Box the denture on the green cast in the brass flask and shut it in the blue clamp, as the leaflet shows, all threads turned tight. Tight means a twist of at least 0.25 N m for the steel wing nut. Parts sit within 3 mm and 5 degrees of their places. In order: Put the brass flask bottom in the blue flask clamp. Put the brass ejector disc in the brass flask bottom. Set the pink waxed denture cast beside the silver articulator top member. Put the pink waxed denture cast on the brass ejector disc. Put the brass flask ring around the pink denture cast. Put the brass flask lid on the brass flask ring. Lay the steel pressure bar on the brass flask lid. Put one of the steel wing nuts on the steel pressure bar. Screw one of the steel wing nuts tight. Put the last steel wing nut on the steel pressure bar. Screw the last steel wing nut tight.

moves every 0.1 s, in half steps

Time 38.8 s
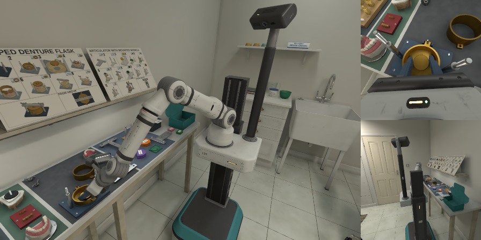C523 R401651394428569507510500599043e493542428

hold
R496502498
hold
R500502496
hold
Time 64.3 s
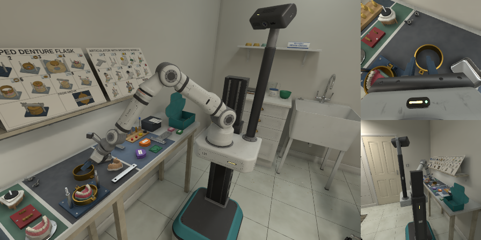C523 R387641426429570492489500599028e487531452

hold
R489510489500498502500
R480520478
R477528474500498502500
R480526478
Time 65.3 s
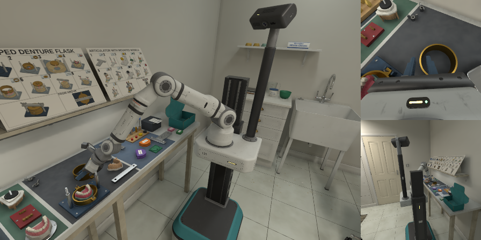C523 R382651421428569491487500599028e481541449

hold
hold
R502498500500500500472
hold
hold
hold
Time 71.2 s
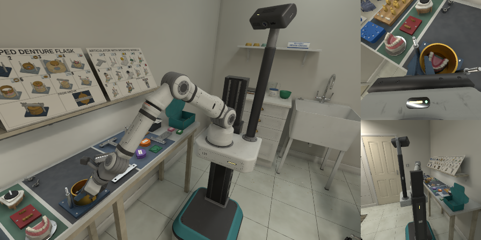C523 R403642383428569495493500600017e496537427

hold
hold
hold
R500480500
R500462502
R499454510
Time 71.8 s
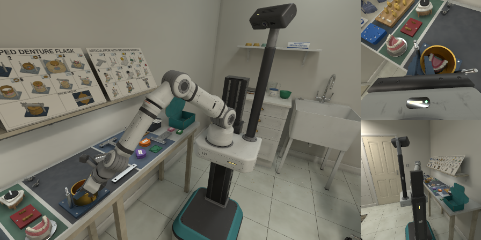C523 R403638383428569495493500600017e498535428

R498456520500498498527
R498456534500494498500
R499454546500494498500
R503448562500492498500
R506442576502490498500
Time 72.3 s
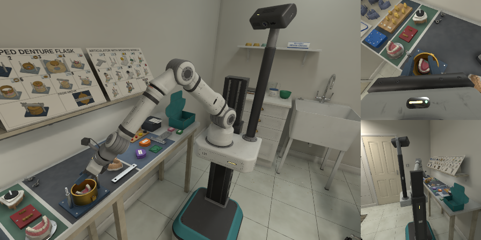C523 R402626393429570491488500599041e501523438

R511440583502488498500
R515442585500488498500
R517446587500490498500
R522448588500490498500
R524450588500490498500
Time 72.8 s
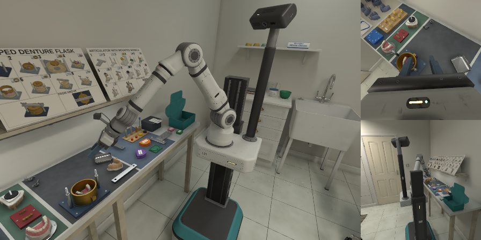C523 R407610417432571484477500597044e510508456

R524452588500490500500
R524452588500490500500
R526454588498490500500
R526454590498490502500
R524456590500492502500
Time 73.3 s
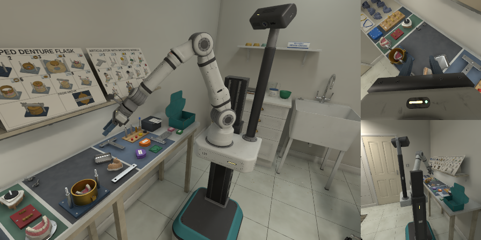C523 R414597441433570477468501595044e523498472

R523460584498492502500
R523464578498494502500
R519470564500496504500
R515478545500496502500
R509488523
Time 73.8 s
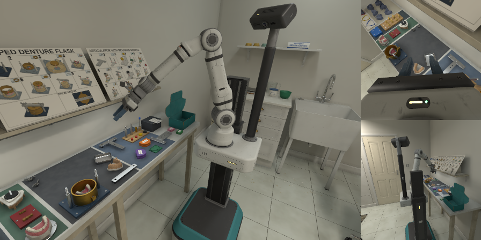C523 R419588459432568472462501593044e534493480

R503498508500500500500
hold
hold
hold
hold
B499500500
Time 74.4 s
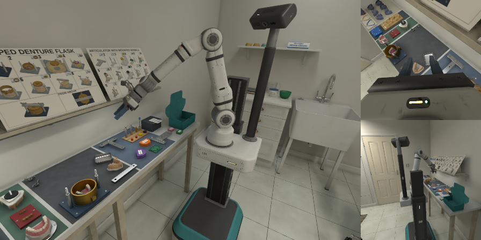C523 R420587460432568472462500593044e534493480

B495500500
B488500500
B481500500
B476500500
B470500500
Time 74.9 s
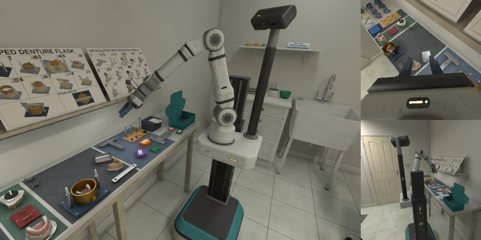C523 R424587468432568472463500593044e538493487

B464500500
B459500499
B455500499
B451500499
B448500499
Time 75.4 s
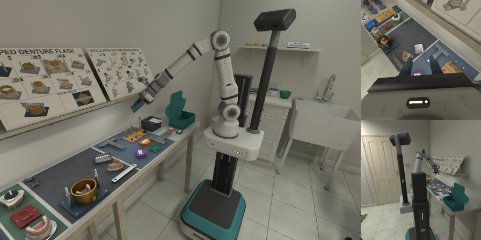C523 R436587489432568472462500593044e549493507

B446500499
B444500499
B443500498
B443500498
B444500498
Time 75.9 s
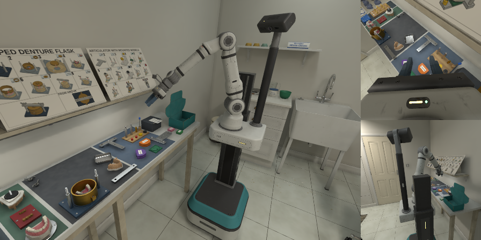C523 R451587516432568472462501593044e564493533

B446501498
B448501498
B451501498
B454501499
B459501499
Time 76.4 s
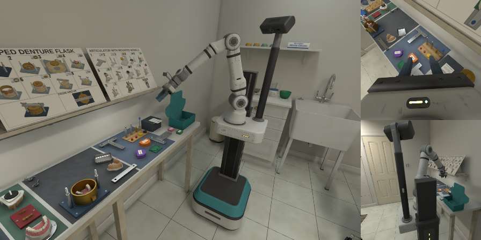C523 R464587540432568473463501593044e578493557

B464501499
B469501500
B474501502
B481501502
B487501502
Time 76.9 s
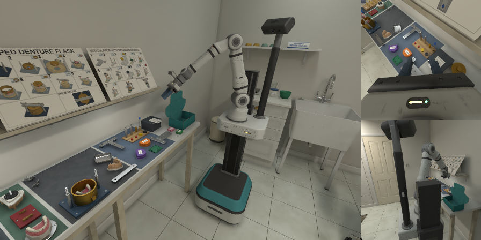C523 R471587553432568473463501593044e585493571

hold
hold
hold
R506496519500498500500 B500500500
R515490545500494500500
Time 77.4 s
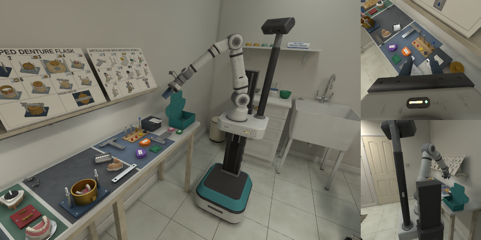C523 R472587557433568472462500593044e587493573

R519484566500492500500
R519484580500490502500
R514484593498490504500
R505484598496490504500
R486492596498486504500
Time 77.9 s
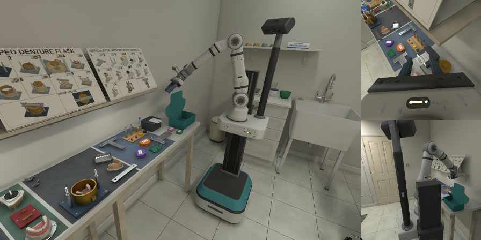C523 R476582580434566465453500588044e589492580

R469508590498482504500
R454528579498480502500
R447546566500478500500
R445562552502478498500
R448576544502478498500
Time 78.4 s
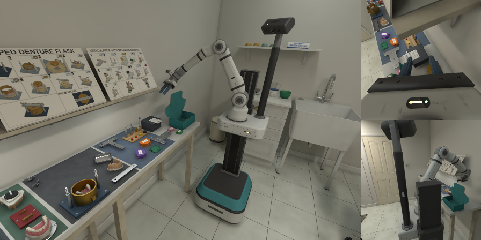C523 R463594599442566452436500577044e569502594

R456584535504478498500
R463590530504480496500
R471594525506480495500
R476598523506482495500
R482600520506482495500
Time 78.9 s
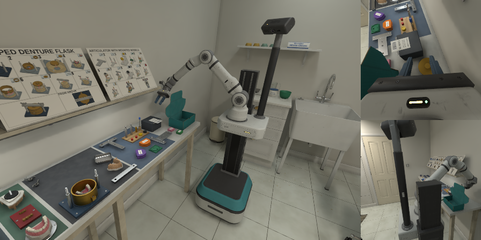C523 R454619606455570445423501563044e548521605

R486600520508482497500
R488596519508482497500
R490588517506484495500
R491572513506488497500
R493552509506490497500
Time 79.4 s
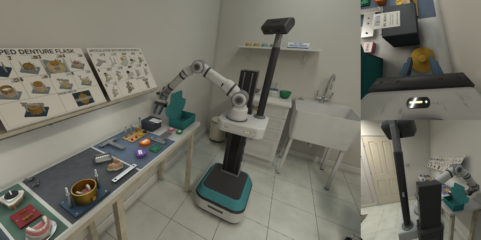C523 R451642611466575443414500551044e536539612

R496526504
hold
hold
hold
R493512487500500502500
